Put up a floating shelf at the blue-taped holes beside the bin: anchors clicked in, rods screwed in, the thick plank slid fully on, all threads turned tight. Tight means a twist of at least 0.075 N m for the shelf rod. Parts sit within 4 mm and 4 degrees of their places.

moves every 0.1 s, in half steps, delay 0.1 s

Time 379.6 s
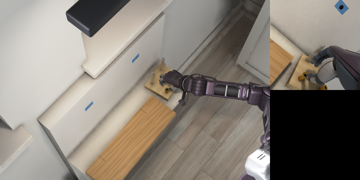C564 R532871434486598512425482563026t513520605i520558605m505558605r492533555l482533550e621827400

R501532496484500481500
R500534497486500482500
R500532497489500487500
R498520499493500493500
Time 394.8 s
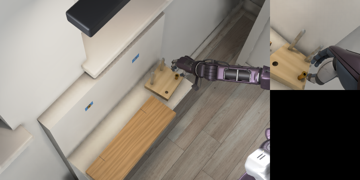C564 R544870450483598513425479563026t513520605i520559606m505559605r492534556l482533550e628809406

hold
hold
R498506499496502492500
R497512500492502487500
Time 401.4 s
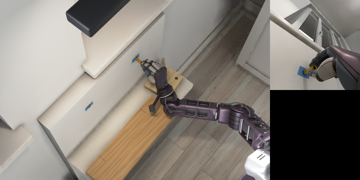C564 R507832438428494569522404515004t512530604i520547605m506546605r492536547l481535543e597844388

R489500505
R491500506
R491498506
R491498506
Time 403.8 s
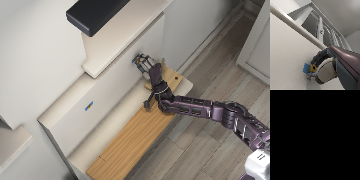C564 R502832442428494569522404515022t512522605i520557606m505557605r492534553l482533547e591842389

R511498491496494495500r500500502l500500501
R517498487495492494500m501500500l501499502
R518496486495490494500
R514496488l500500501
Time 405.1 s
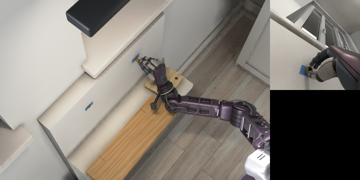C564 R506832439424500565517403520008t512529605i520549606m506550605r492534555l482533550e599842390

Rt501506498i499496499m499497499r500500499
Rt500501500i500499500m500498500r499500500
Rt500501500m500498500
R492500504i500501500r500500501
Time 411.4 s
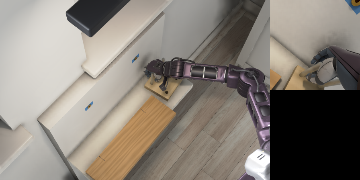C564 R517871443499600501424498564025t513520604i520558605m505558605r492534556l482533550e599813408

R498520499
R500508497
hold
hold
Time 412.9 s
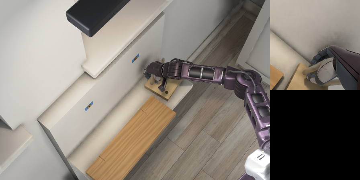C564 R517874443500600500424500564025t513520604i520558605m505558605r492534556l482533550e598814408

Rt500503500i500497500m500497500
Rt500504500i500495500m500495500
Rt500504500i500495500m500495500
Rt500504500i500495500m500495500r500500501
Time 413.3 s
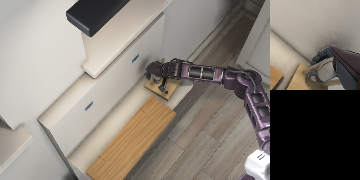C564 R517874443500600500424500564012t513527605i520552606m505551605r492534555l482533550e598814408

Rt500503499m500498499
Rt501509497i499496498m500496498r500500499l501500499
Rt501514495i498493497m500494497r500500497l501500498
Rt501514495
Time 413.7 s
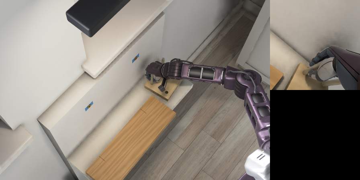C564 R517874443500600500424500564007t513529604i520549605m505549605r492534555l482533549e598814408

Ri499493498m499494497r500500497l500500498
Rl500500498
Rr500500498
Rr500500498l501500498
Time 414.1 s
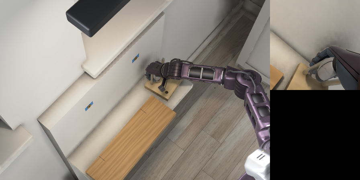C564 R517874443500600500424500564006t513530604i520549605m504548605r492533552l482533547e598814408

Rt500508497i499495498m501496498r500500498
R500494497r500500498l500500498
R500476497r500501498
R500454497i499496499l500501498
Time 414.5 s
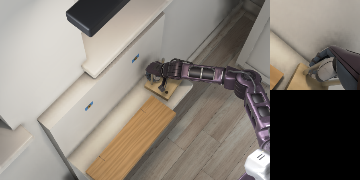C564 R517874443500600500423500564006t513529604i520548605m506549605r492533549l482533545e598814408

R501434488507500507500
R500424476514500515500
R503428462521500522500t501511497i498494498m499494498r499501499l500501499
R503434455524500528500t502512496m499494497
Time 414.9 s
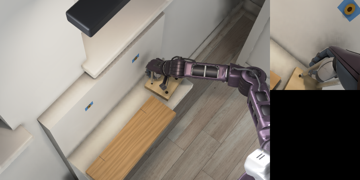C564 R517861441493600506424491564007t513529604i520549605m506549605r492534548l482534543e605811410

R499440450527500532500t502513496i498493497m499493497
R495444449527500534500r500501499e541506495
R490450446527500534500e529516491
R482456443528500533500e515526489
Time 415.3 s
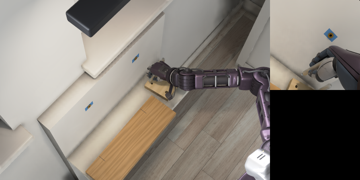C564 R516850433473593523429464561006t513530604i520548605m505548605r491535547l482535543e613812409

R473462438528500533500
R464468437528500533500
R456476431528498533500
R450482429528500533500
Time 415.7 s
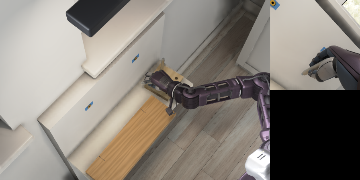C564 R510843422454580539439439552006t513529604i520548605m505548605r492536547l482535542e611821405

R447482427528500533500e449562468
R447482427528500533500e444558464
R447482427528500533500e443556459
R447484427528500533500t500513495i499494498m500495498e440556454
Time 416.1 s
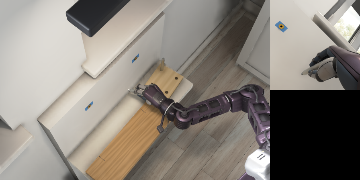C564 R500839408438559552455419538006t513529604i520548605m505548605r492536547l482535542e600833398

R446484428528500533500e438548453
R444484427530500534500e435542450
R446484428530500534500e434538445
R444484430528500533500e437540434
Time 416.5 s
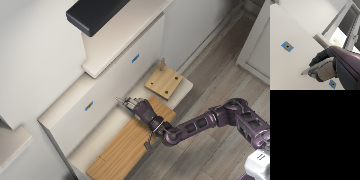C564 R489835395428534561475406522006t513530604i520548605m505548605r492536547l482535542e587842388

R440488437528500530500e432534431
R437488447526500529500e431522432
R444492462521500522500e436508446
R456494476515500516500
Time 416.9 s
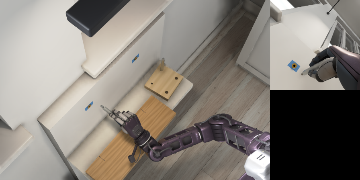C564 R477832384424507565495400505006t513530604i520548605m505548605r492536547l482535542e574847375

R477496488
R492498494
hold
hold
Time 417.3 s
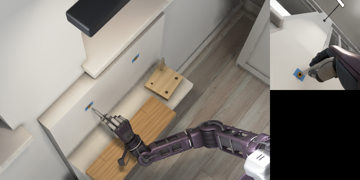C564 R472831382424500565500400500006t513530604i520548605m505548605r492536547l482535542e570846373

R498498499
R493500503502500501500
R491500506502500504500
R491500506
R492498504502498501500
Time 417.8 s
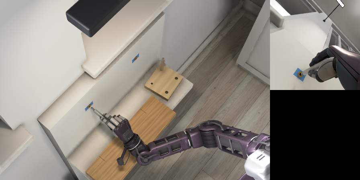C564 R471832383424499565501400499006t513530604i520548605m505548605r492536547l482535542e569845373

R491498506
R491498506
R491498506
R491498506
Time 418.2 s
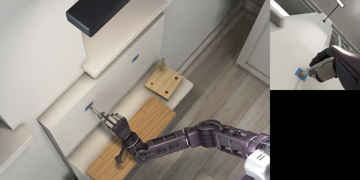C564 R469832385424498564501400499006t513530604i520548605m505548605r492536547l482535542e567844373

R491500506
R494500505
R497498500
R501498498
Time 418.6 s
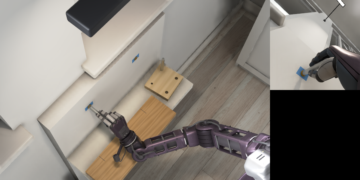C564 R468832386424498564501400499006t513530604i520548605m505548605r492536547l482535542e566844373

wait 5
Rt500512496i499495498
Rt500505499i499498499m500498499
Rt500499500i500501500m500501500
Rt500498500i500503500m500503500
Rt500496500i500504500m500505500
Rt500493500i500508500m500509500r500499502l500499501
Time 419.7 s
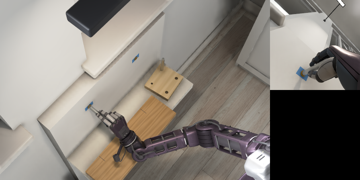C564 R468832386424498565501400499010t513527604i520550605m505550605r492536547l482535542e566844373

Rt500493500m500507500r500498505l500498504
Rt500496500r500500504l500499503
Rr500500503l500500504
R509498501497500498500r500500502l501499503
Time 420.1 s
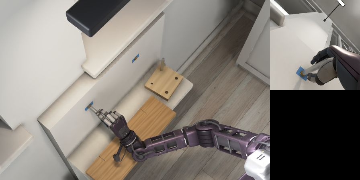C564 R468832386424498565501400499024t513521604i520557605m505557605r492535551l482534546e566844373

R519498509493500493500m501500500l501499503
R527498517486502485500r500500502l501499502
R530498520482502480500
R522496514479500475500r500500502l500500501
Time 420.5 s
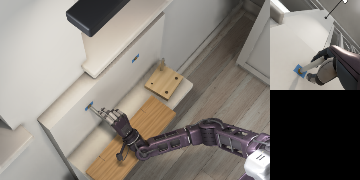C564 R472832388424508565494400505024t513521604i520558605m506557605r492534553l482533549e573845376

R511498505478500472500l500500501
R502498501477500471500
R498500499476500472500
R497498500474500471500
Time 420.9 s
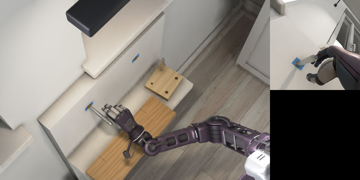C564 R474832390428531562476405520024t513521604i520558605m506557605r492534555l482533550e576846377

R497498500475500470500e492486511
R497498500477500471500
R498500499479500475500
R498500499482500480500
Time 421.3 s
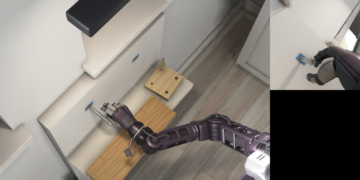C564 R474833390436554555459416535024t513521604i520558605m506557605r492534555l482533550e574844379

R498500499486500485500
R498500499493500490500
hold
hold
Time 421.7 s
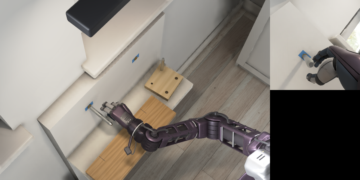C564 R473833390442564550451423542024t513521604i520558605m506557605r492534555l482533550e573842380

R487496483
R477496471
R480512473500498500500
R491530486e500508493
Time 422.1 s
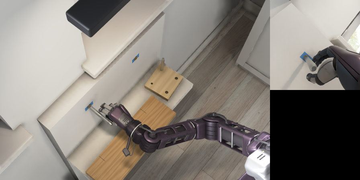C564 R471833388442564551452423542024t513521604i519557605m506557605r492534555l482533550e570842378

R496546492t500501500i502501500e511510495
R496550495t500507499i501496500m499497500l500500499e514512495
R496550495t501512497i501492498m499495498r500500498l500500498e513514492
R495552494t501513496i501490498m499494498l501500498e511514491
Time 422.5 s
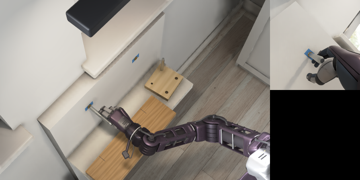C564 R472840388441564550452423542022t513524604i518561605m505556605r492534555l482533550e572845377

R495552494t500495501i502497500m500503501r500500501l500500501e509512491
R496546492
R504522501i502503502
R512482511
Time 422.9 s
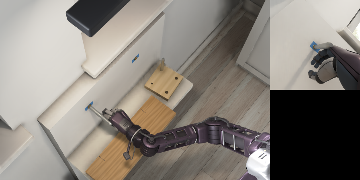C564 R472848388440565548451424542020t513524604i520557605m505557605r492534555l482532550e575847376

R514430515
R505398504e480468527
R489420482i499500499e464472509
R475462470e463484490
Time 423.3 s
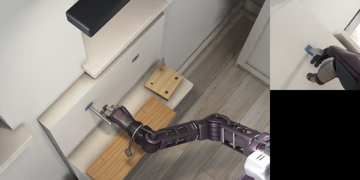C564 R473835390441564549451423541024t513521604i521558606m505558605r492534555l482533550e572842380

R480506473e479502482
R491530486e499510487
R496546492i502500501e510514490
R496552495e513514492
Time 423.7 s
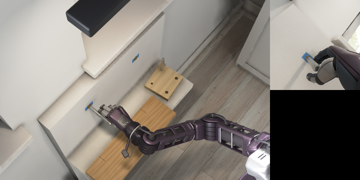C564 R472836388441564550452423542025t513521604i518560605m505558605r492534555l482533550e571843378

R496552495i503496500
R494554495
R495552494i503494499
R496548492i502494499
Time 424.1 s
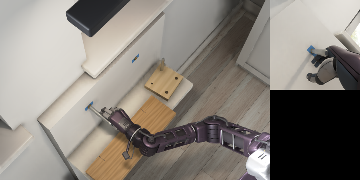C564 R472844389441564549452423542025t513521604i519559606m505558605r492534555l482533550e573846376

R504522501i501496500
R512484511
R512430514e500478530
R505400504i500502500e480466530
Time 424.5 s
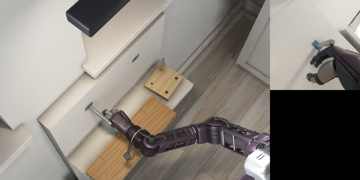C564 R473845390441564549451423541022t513521604i521555605m505558605r492534555l482533550e575845378

R489422482i499503500
R475464470
R482506474
R491528486
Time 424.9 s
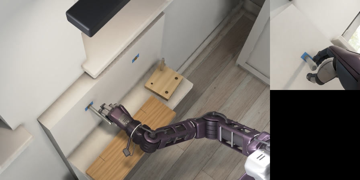C564 R471833388442564550451423542023t513521604i518555605m505558605r492534555l482533550e570842378

R496544492i501502500
R495552494
R495554496i502499500
R494554495i503496500e510510493
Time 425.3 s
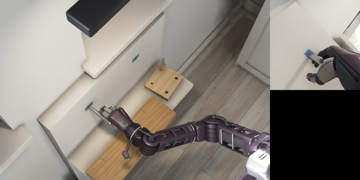C564 R472840388441564550452423542026t513521604i517561605m505558605r492534555l482533550e572845376

R495554494e509508494
R496548495i503495500
R504524501i502496500
R512484511
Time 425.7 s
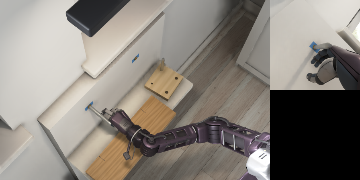C564 R472848389440565548451424542024t513521604i520557605m505558605r492534555l482533550e575846376

R513432512
R508402506i500501500e484470528
R501426498i499502500e481474519
R500466497e489486509
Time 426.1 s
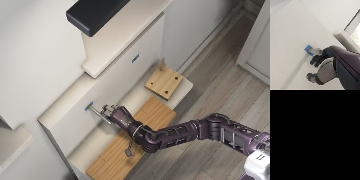C564 R474835390441564549451423541023t513521604i521556605m505558605r492534555l482533550e573842381

R500494497
hold
hold
R486496482
R475498470
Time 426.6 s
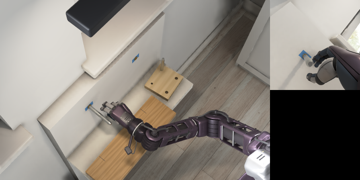C564 R474833390441564549451423541024t513521604i520558605m505558605r492534555l482533550e572842381

R478510472
R491530486500500500500
R496546492i501500500
R495552496
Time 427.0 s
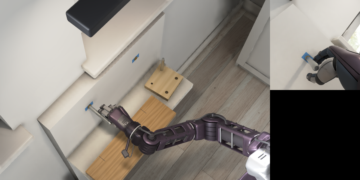C564 R472836388441564550452423542025t513521604i518560606m505558605r492534555l482533550e571843377

R495552496e512512497
R495552494i502495500e511510495
R496552492e510510493
R496548495i502495499
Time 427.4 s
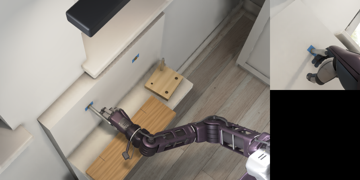C564 R472844389441564549453423543025t513521604i518560606m505558605r492534555l482533550e573845376

R504522501i502496499
R512482511
R515430513i501501500
R505398504i500502501e482468529
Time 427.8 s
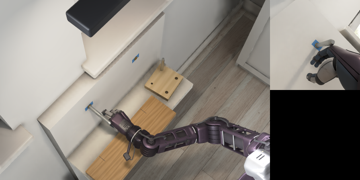C564 R473846390441564549451423542023t513521604i521555605m505558605r492534555l482533550e575845378

R489420482i499502501e466472510
R475462470e463486490
R479506475e480502483
R491528486e499510487
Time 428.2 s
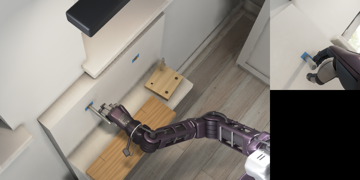C564 R471833388442564550451423542023t513521604i518556605m505558605r492534555l482533550e570842379

R496544492i501502500e511514491
R496552495e514516491
R496554495i503499499e513516492
R495556496i503497499e511514491
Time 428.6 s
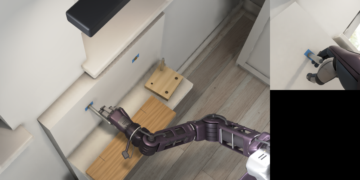C564 R472840388441564550452423542026t513521604i517561606m505558605r492534555l482533550e572844377

R495552494i503496499e510512490
R495548494i503495500e509510491
R503522502i502496500
R511486513
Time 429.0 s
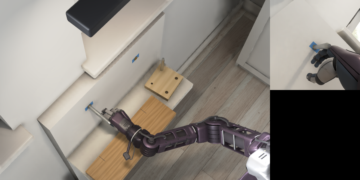C564 R472848389440564548452424543024t513521604i521557605m505558605r492534555l482533550e574846377

R512434514
R505402504i499501500
R489420482e467474508
R476464468i499502501e463484490
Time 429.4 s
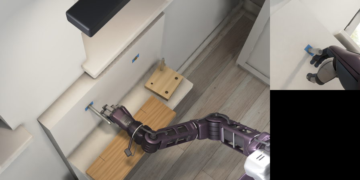C564 R473835390441564549451423542023t513521604i521556605m505558605r492534555l482533550e572842380

R482508474e481500486
R491530486
R494546491
R494554495i501499500
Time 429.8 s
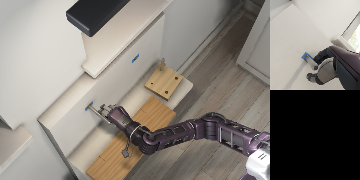C564 R472835388442564550452423542025t513521604i519560606m505558605r492534555l482533550e571843378

R495556496
R494558495i502493499
R495556494i503491499
R496552495i503491499
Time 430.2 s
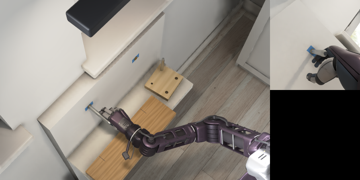C564 R472843388441564550453423542026t513521604i518563606m505558605r492534555l482533550e573845376

R505528504i502492499e514502508
R509492514e514492522
R509436514e500476530
R506404505i500501500e484468528
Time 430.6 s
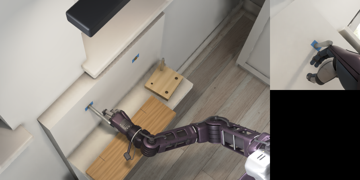C564 R473845390441564549451424542022t513521604i521554605m505558605r492534555l482533550e575844379

R504424498i499503501
R500466497i499504501
hold
hold
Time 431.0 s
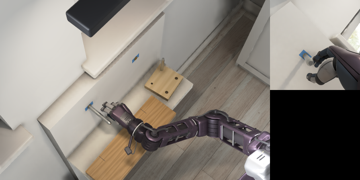C564 R473834390442564549451424542023t513521604i520557606m505558605r492534555l482533550e573841382

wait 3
R500500497
hold
R500500497
hold
hold
Rt500499500i500502500m500499500
Rt500492502i499509502m500493495
Rt500484502i497517502m499482481
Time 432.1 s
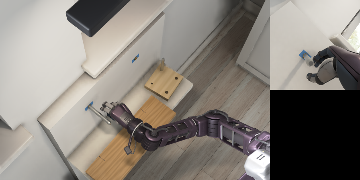C564 R473834390442564549451423542025t513521604i520559606m505557605r492534555l482533550e573841381

Rt500475500i496523500m500481468
Rt501479498i495520497m501489467
Rt500483497i495515496m501497478
Rm500498491
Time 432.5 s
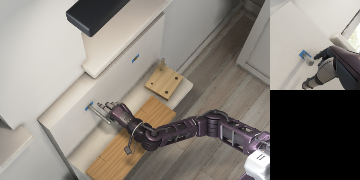C564 R473834390442564549451423542051t513496605i515583606m505538570r492534555l482533550e573841381

Ri499505498m500499495
hold
hold
R501500496504500505500t500511501i500489501
